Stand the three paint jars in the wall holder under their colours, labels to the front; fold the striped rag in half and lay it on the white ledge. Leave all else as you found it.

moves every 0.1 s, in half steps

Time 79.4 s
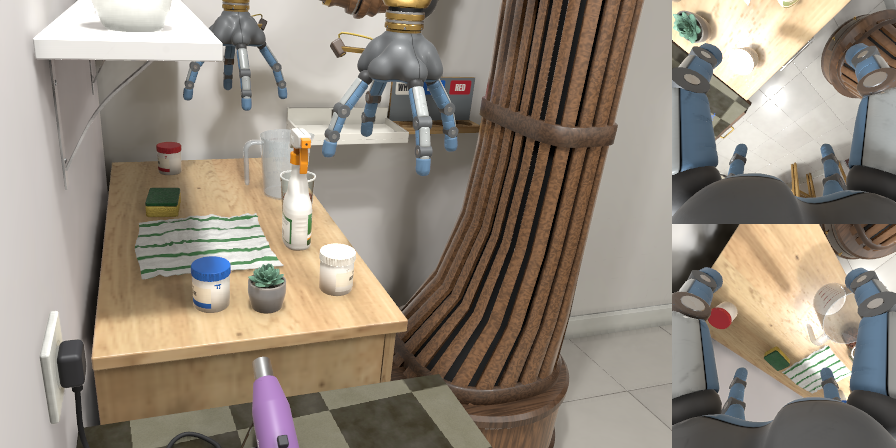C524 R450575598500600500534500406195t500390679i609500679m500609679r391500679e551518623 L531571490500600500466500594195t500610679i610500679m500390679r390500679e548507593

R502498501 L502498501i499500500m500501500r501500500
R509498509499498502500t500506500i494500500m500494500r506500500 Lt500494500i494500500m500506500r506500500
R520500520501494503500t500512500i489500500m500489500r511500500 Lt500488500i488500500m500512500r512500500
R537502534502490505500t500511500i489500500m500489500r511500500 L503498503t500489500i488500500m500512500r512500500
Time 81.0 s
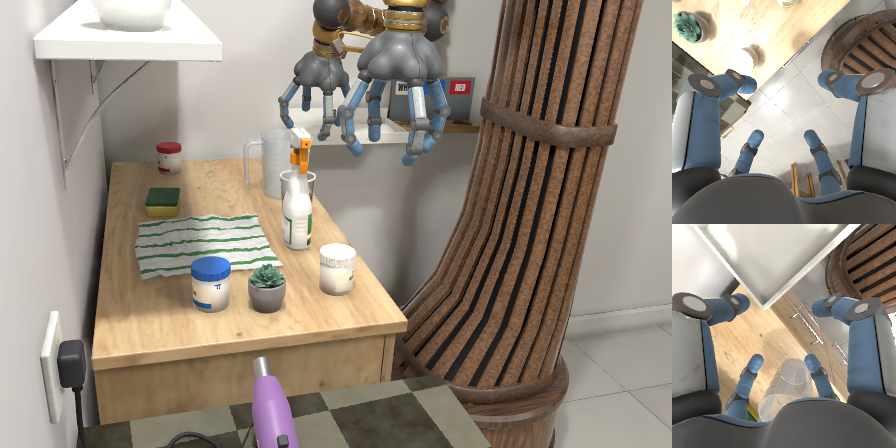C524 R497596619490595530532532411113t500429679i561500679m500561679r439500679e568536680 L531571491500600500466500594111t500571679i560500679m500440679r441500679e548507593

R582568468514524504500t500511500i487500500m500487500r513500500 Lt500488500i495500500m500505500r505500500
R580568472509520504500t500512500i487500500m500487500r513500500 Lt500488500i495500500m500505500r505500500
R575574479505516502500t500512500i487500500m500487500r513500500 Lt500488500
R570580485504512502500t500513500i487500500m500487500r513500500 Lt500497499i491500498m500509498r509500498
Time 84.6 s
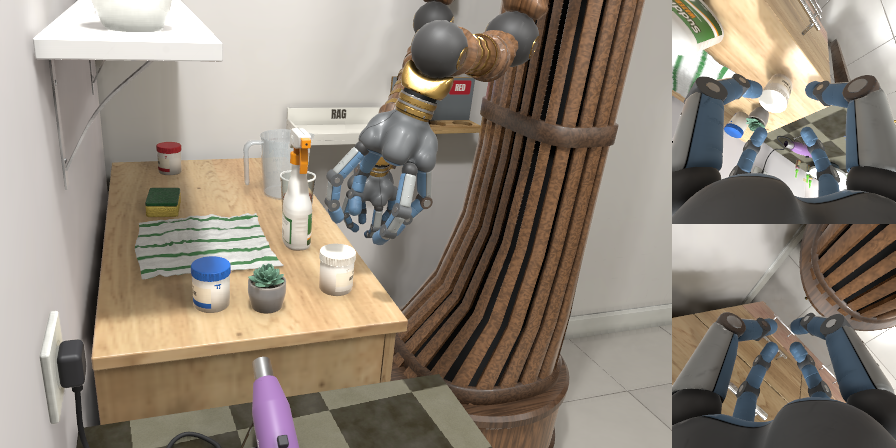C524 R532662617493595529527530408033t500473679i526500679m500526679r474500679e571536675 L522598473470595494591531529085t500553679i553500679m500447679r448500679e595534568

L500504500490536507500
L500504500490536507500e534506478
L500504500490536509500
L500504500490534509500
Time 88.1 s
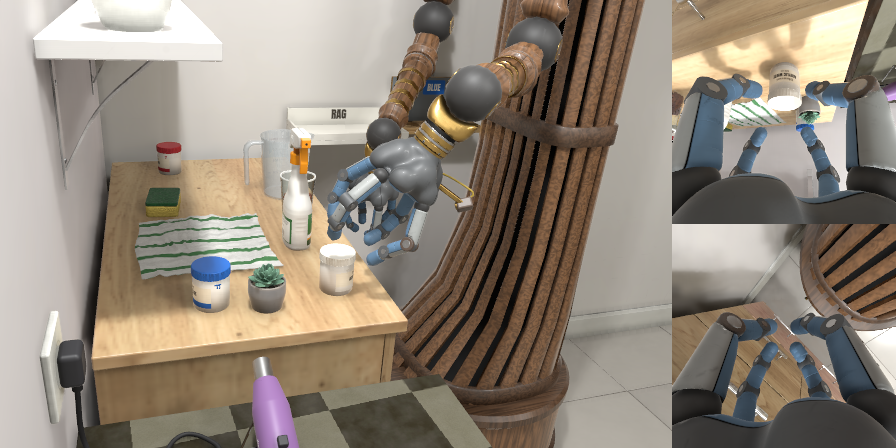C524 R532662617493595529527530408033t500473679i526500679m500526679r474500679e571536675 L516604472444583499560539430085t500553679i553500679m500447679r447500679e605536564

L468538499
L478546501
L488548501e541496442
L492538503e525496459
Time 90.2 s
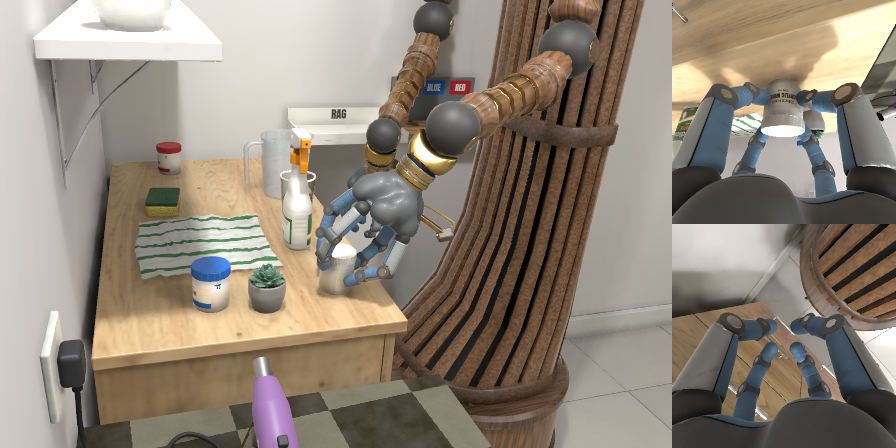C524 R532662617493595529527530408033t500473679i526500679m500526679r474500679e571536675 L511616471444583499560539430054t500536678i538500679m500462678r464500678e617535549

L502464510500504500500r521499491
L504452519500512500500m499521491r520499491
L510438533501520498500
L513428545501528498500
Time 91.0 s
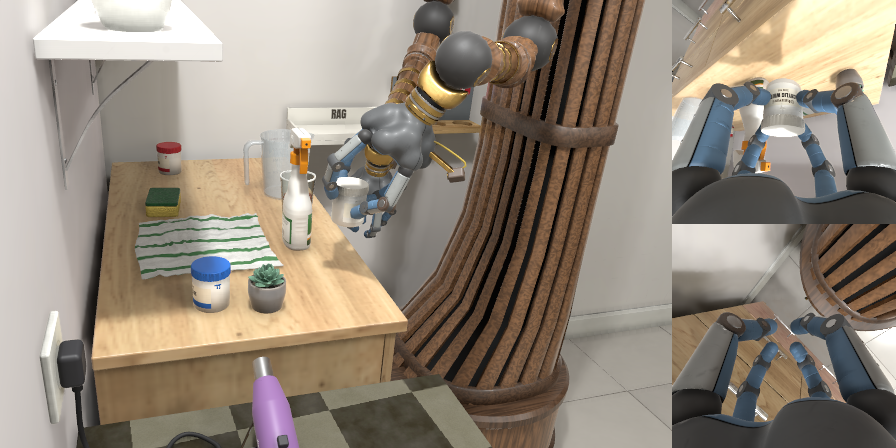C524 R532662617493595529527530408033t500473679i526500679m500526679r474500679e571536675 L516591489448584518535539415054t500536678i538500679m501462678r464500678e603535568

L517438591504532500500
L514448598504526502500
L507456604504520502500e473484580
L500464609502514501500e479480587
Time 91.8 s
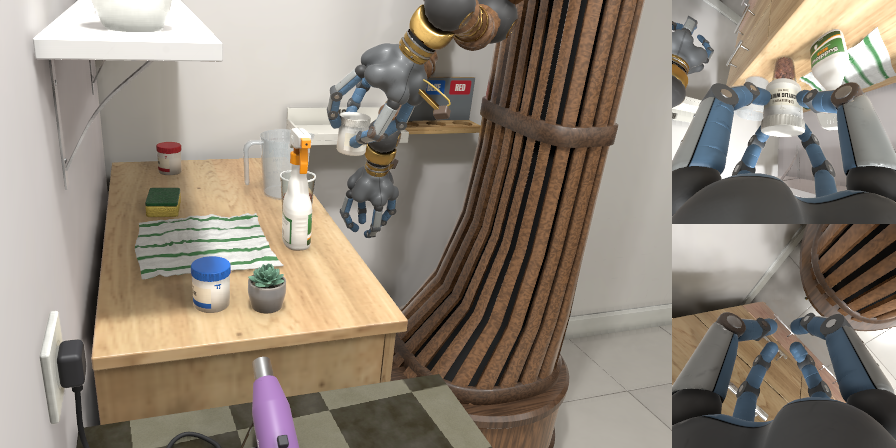C524 R532662617493595529527530408033t500473679i526500679m500526679r474500679e571536675 L516574532452582530514541410054t500536678i538500679m501462678r464500678e592525606

L489490569500500500500
L492492549
L496494529
L500498511
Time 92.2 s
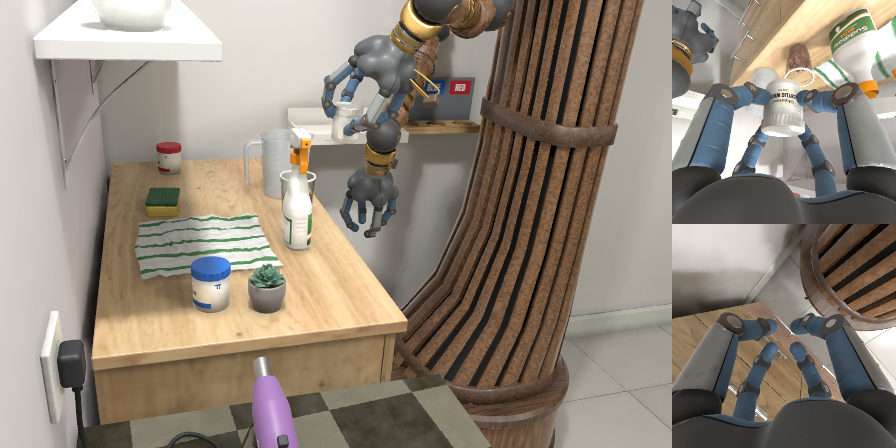C524 R532662617493595529527530408033t500473679i526500679m500526679r474500679e571536675 L513572543452582529514541410054t500536678i538500679m501462678r464500678e593521616

hold
hold
Li478500490m498521491r520498492
hold
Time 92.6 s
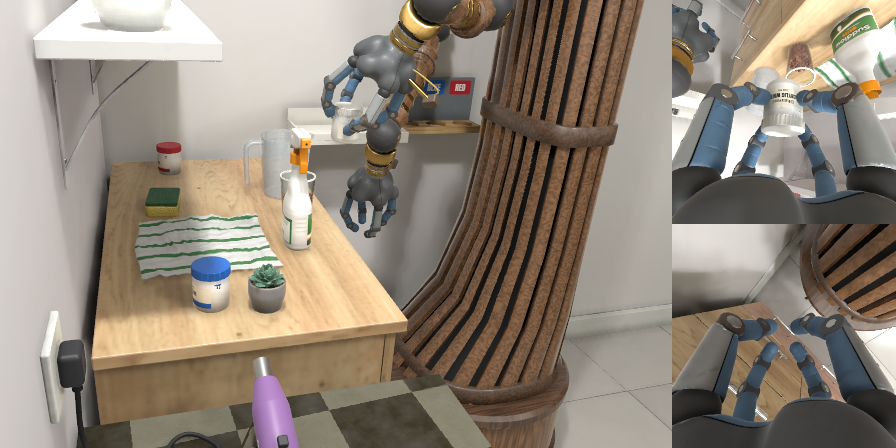C524 R532662617493595529527530408033t500473679i526500679m500526679r474500679e571536675 L513572543452582530514541410054t500536678i538500679m500462678r464500678e593521616

L502498501499500502500
hold
L503498499
hold
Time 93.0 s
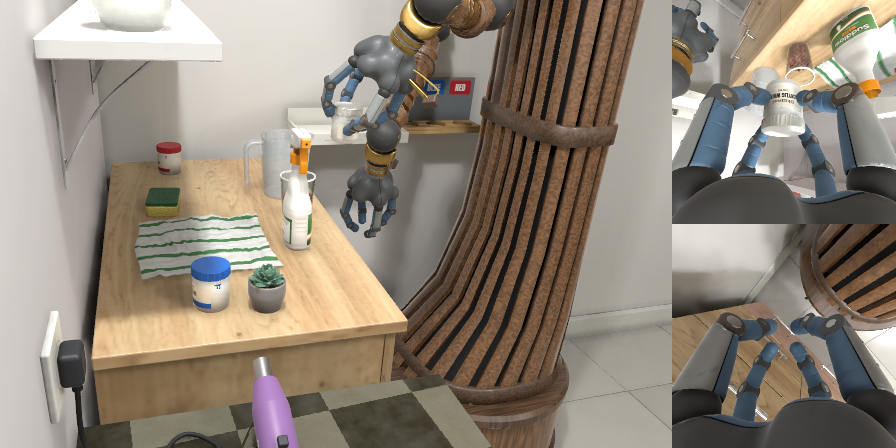C524 R532662617493595529527530408033t500473679i526500679m500526679r474500679e571536675 L513572543451582529514541410054t500536678i538500679m500462678r464500678e593521616

hold
hold
B500501498
B499503493
B497507486
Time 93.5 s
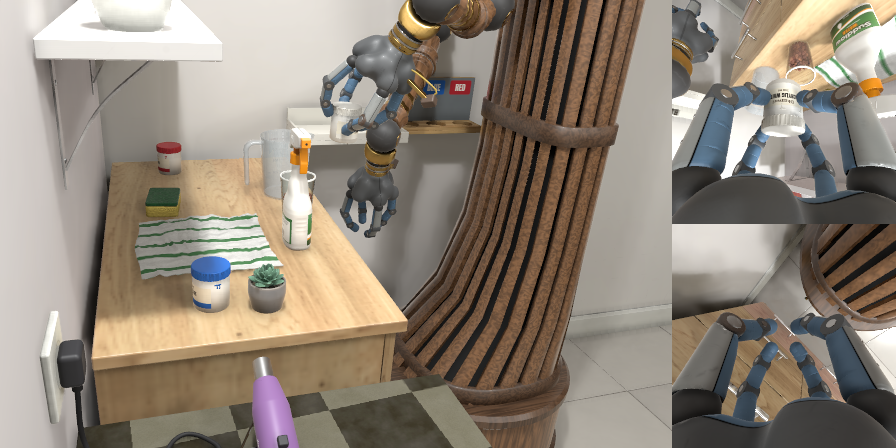C524 R532662618494595529525530408033t500473679i526500679m500526679r474500679e572536675 L512572544452582530512541409054t500536678i538500679m500462678r464500678e593521615

B496511478
B495514470
B494518462
L503500499 B493521456
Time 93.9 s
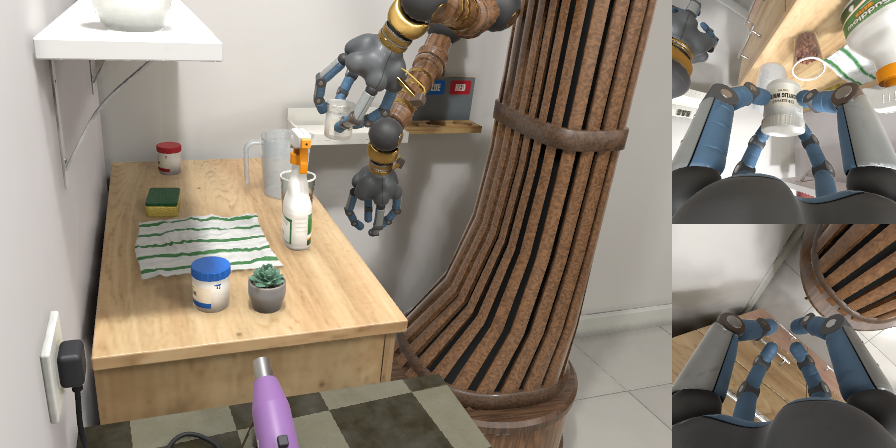C524 R536662621497595530516530406033t500473679i526500679m500526679r474500679e580536674 L509572549455582535503541409054t500536678i538500679m500462678r464500678e596521613

B493524449
B492527443
B491530438
B490532433
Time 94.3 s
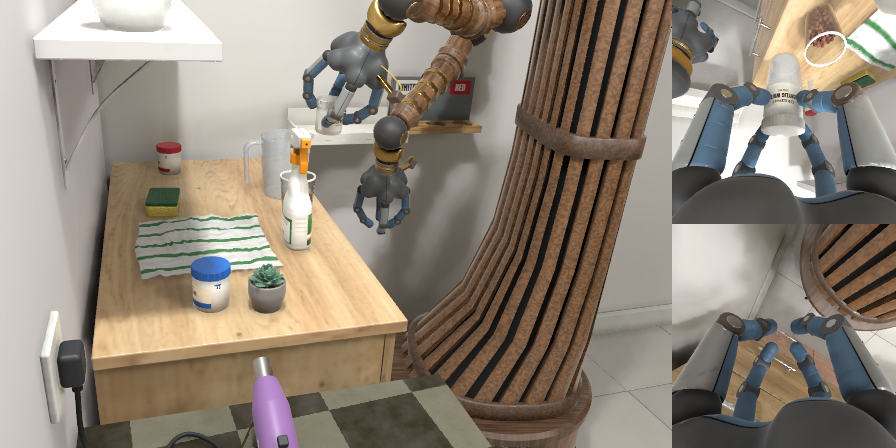C524 R543662625502595530499530405033t500473679i526500679m500526679r474500679e595536670 L504573559462582542487541409054t500536678i538500679m500462678r464500678e601521606

B490534429
B489536425
B489537422
B489538419
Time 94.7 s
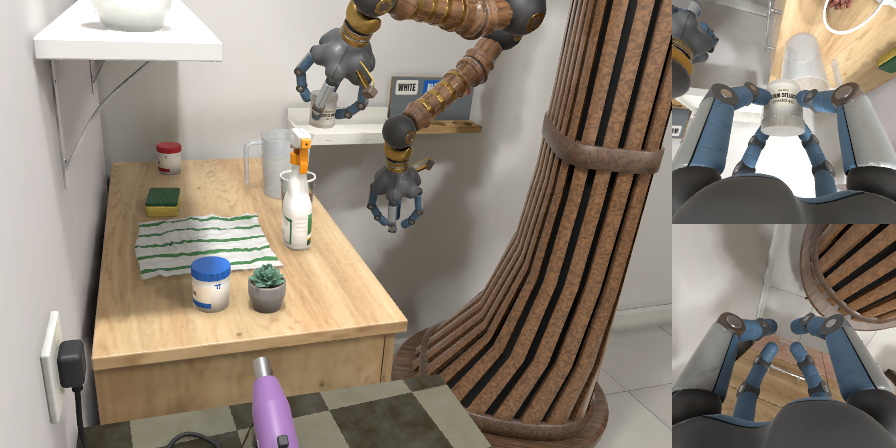C524 R554662628509595529477530407033t500473679i526500679m500526679r474500679e614536660 L500573573472582550467541415054t500536678i538500679m500462678r464500678e605521597

B489539418
B489540417
B489540417
B489540417
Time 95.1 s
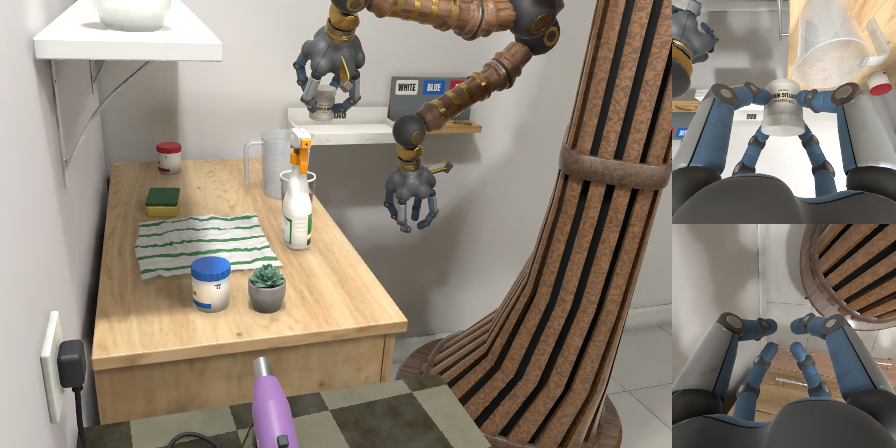C524 R565662628516595525455530416033t500473679i526500679m500526679r474500679e632536645 L500573588486582555447541426054t500536678i538500679m500462678r464500678e607521586

B488539419
Li478501489m497521491r519497492 B489538421
B489536423
B490535426
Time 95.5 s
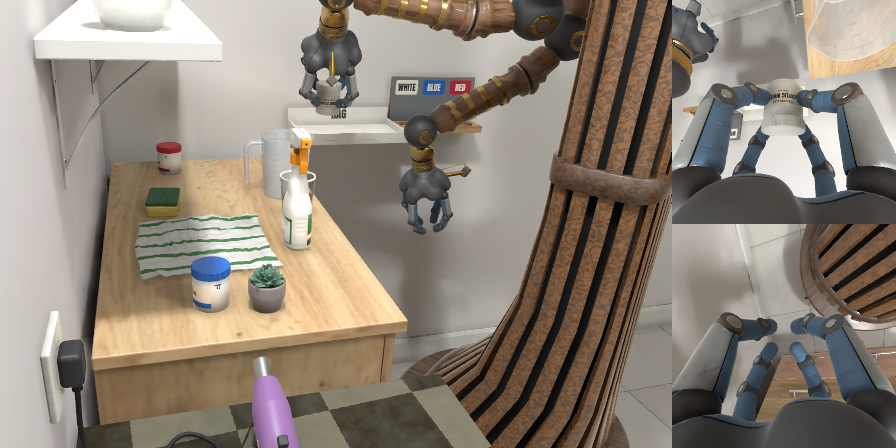C524 R575662626521595522438530427033t500473679i526500679m500526679r474500679e645536626 L502573601498582557432541439054t500536678i538500678m500462678r464500678e607521575

B490533431
B491530436
B492528441
B492525447
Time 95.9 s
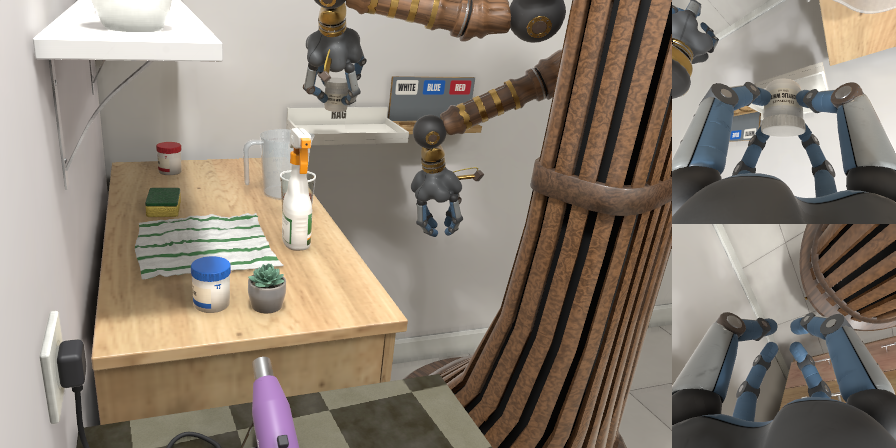C524 R584662623525595517424530442033t500473679i526500679m500526679r474500679e652536609 L508573614510582556421541455054t500536678i537500678m500462678r464500678e605521566

B493522454
B494519460
B495516467
B495512474
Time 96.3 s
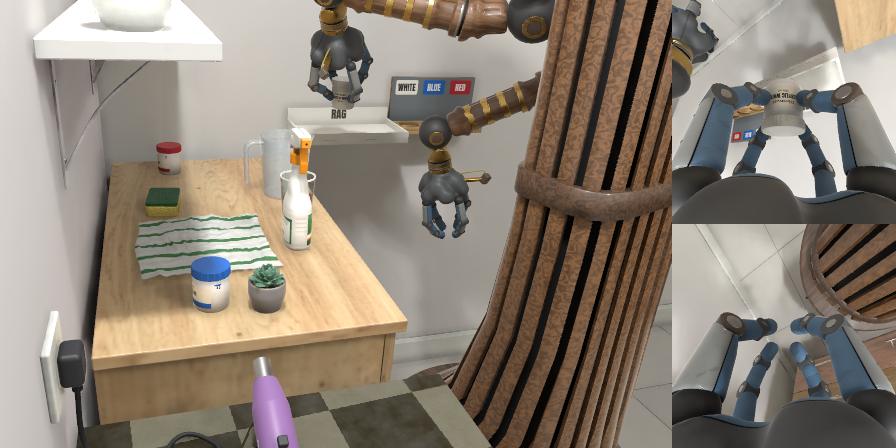C524 R588662620527595514418530451033t500473679i526500679m500526679r474500679e654536597 L512573620517582555416541464054t500536678i537500678m500462678r464500678e602521561

B497508482
B498505490
hold
hold
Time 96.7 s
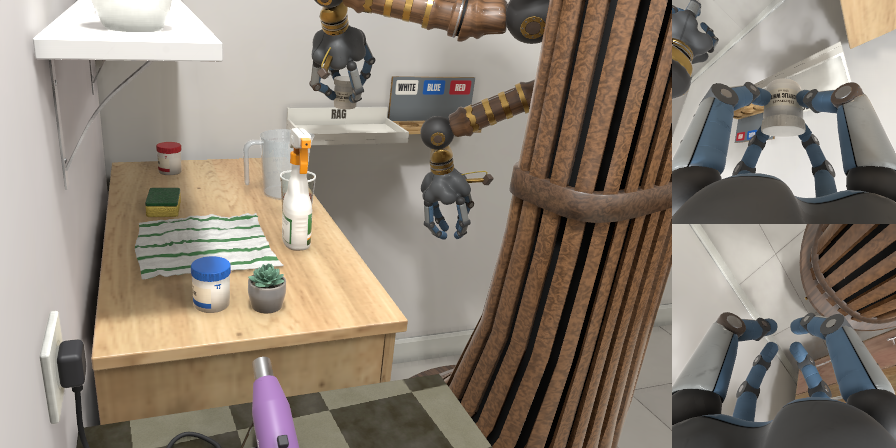C524 R590662619527595513417530454033t500473679i526500679m500526679r474500679e655536594 L513573621518582554415541467054t500536678i537500678m500462678r464500678e602521559

hold
hold
hold
L489500495502504501500
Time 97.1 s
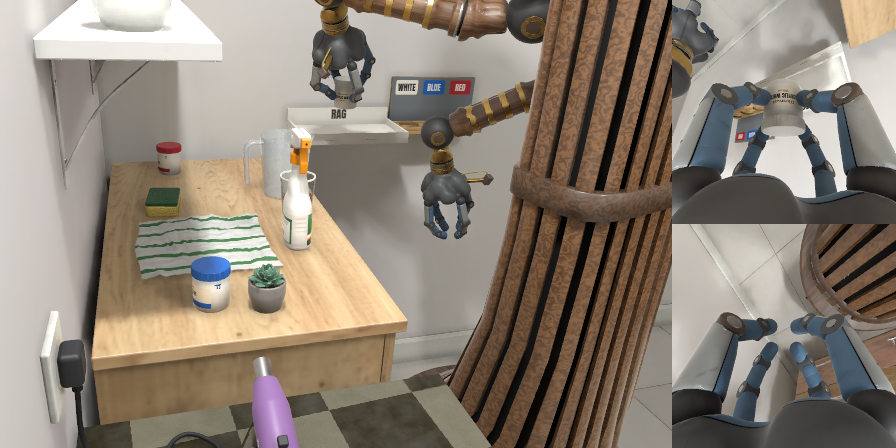C524 R590662619527595513417530454033t500473679i526500679m500526679r474500679e655536594 L513573621518582554415541467054t500536678i538500678m500462678r464500678e602521559

L475502493506510501500
L454506491508518501500
L436510491510522502500
L428512499510522502500
